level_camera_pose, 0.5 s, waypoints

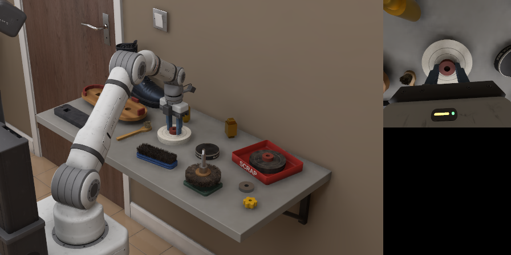R -56 1133 2043, 0 100 0, 72 0 -69, 39. Base. Camera 1169, 0 48 88, 100 -1 0
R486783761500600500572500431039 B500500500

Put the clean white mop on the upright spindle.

R486765761500600500572500431029
